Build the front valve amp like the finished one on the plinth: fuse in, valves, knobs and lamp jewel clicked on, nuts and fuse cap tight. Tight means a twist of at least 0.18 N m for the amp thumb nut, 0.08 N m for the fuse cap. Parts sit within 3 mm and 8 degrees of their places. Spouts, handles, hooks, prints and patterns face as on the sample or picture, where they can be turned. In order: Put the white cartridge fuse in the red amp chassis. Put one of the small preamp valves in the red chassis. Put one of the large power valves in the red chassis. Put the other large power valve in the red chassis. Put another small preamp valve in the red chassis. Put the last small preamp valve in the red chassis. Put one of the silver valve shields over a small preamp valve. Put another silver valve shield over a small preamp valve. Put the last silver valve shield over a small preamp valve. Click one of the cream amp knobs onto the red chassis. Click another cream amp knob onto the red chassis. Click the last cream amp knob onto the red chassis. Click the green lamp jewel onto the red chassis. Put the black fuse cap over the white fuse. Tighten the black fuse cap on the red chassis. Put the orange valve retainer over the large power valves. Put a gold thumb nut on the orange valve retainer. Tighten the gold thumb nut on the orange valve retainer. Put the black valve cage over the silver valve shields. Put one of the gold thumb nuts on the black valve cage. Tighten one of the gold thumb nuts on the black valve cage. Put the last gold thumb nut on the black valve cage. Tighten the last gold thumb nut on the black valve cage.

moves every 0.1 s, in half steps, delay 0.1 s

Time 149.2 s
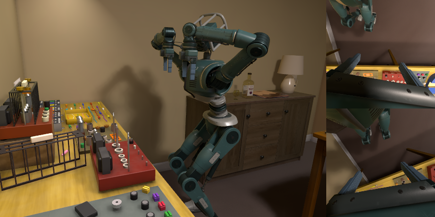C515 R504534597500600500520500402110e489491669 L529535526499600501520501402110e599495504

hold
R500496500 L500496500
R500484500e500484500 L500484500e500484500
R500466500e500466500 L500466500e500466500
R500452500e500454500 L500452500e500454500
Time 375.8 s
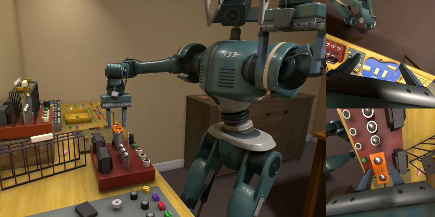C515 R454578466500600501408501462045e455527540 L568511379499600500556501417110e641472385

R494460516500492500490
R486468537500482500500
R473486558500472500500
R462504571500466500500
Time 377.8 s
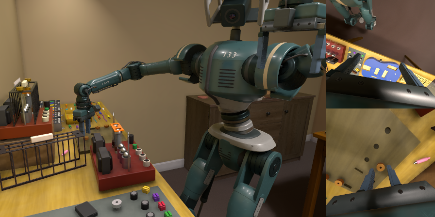C515 R407605512500600501474501403035e462531558 L568511379499600500556501417110e641473385

hold
hold
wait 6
R500512500
R500522500
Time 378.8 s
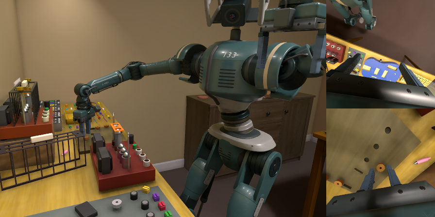C515 R407605512500600501474501403035e462531558 L568511379499600500556501417110e641473385

R500526500
R500520500
R500512500
hold
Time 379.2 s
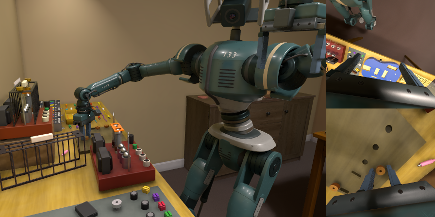C515 R407610512500600501474501403035e462533557 L568511379499600500556501417110e641473385

hold
R500500500500500500465
hold
hold
hold
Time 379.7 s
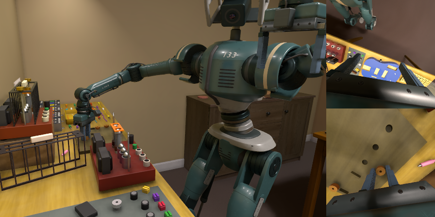C515 R407610512500600501474501403025e462533557 L568511379499600500556501417110e641473385

R500496500
R501478498
R505454495500496500500
R514426484500488500500
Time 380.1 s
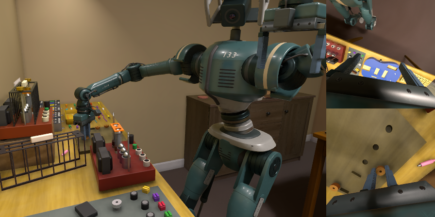C515 R407607512500600501474501403025e462531558 L568511379499600500556501417110e641473385

R528410473500480500500
R539406462500472500500
R546408456499468498500e500470506
R550414450499464498500e495470497
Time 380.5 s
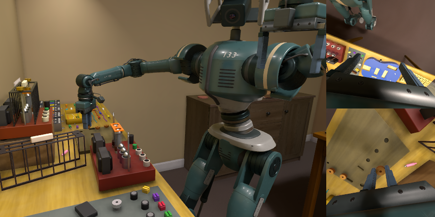C515 R414589505499600501490501400025e463525561 L568511379499600500556501417110e641472385

R552422448499462498500
R556430447500460500500
R556438447500462500500
R555442445500462500500
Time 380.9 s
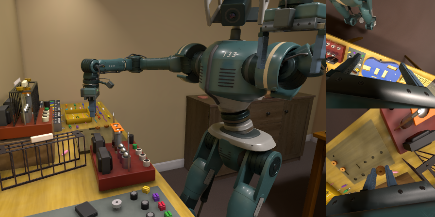C515 R425573495499600500518501402025e461521559 L568511379499600500556501417110e641472385

R555448445501462498500
R554456447501462498500
R554462447500460500500
R556470447500460500500
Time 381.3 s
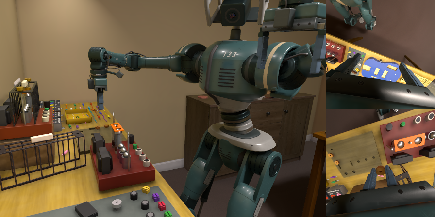C515 R436563483500600501544501410025e458519552 L568511379499600500556501417110e641472385

R555476445499462498500
R555490445499462498500
R552508448500464500500
R544532458500470500500e491504469
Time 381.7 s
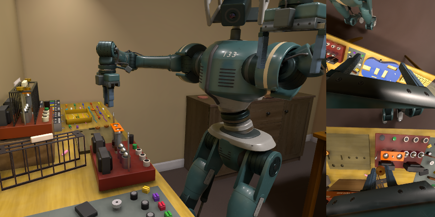C515 R448559472500600501568501426025e455519543 L568511379499600500556501417110e641472385

R533550468500478500500e495514481
R518552482498486499500
R508546492
R501528498
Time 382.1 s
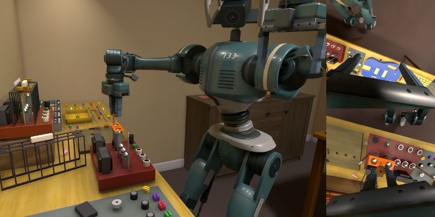C515 R454568466500600500578500437025e455522540 L568511379499600500556501417110e641473385

R500514500
hold
hold
R500500500
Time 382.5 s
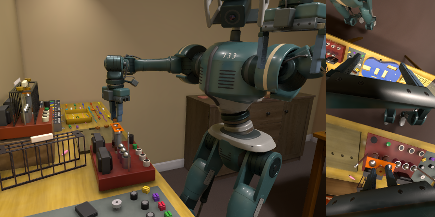C515 R454571466500600500577500437025e455523540 L568511379499600500556501417110e641473385

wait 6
R500510500
R498520501
R498522501
R500518500
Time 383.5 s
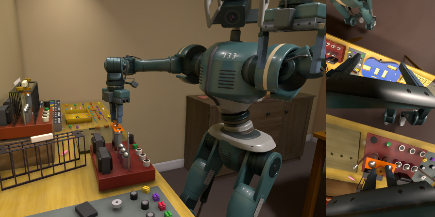C515 R454574466500600500577500437025e455524540 L568511379499600500556501417110e641473385

R500512500
R498504501501500502500
hold
hold
R498504501501544502500
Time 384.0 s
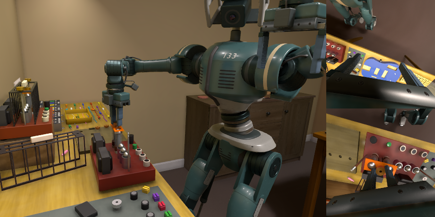C515 R454575466500600500577500437025e455525540 L568511379499600500556501417110e641473385

R498504501502590499500
R498504501502612499500
R498502501502614501500
R498504501501616502500
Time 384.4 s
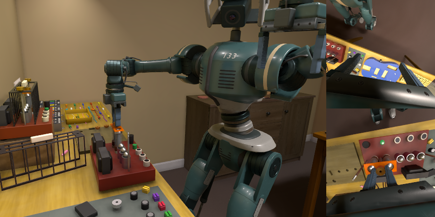C515 R454575466501600500528500404025e455526540 L568511380499600500556501417110e641473385

R499502502500614500500e501496504
R499502502502614499500
R499502502502614499500
R498502501502614499500
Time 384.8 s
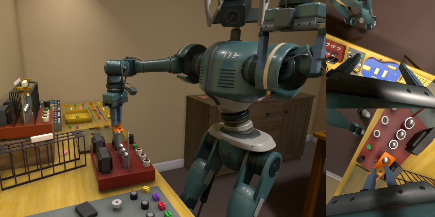C515 R454575466500600500449500414025e455526540 L568511379499600500556501417110e641473385

R499502502502614499500
R499502502502616499500
R501502502502614499500
R500502500502614499500
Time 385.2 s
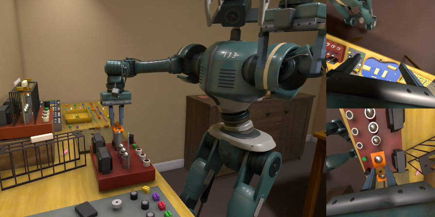C515 R454576466500600500402500479025e455527540 L568511379499600500556501417110e641473385

R500502500502614499500
R500502500500612500500
R500502500500612500500e501500502
R500502500499614498500
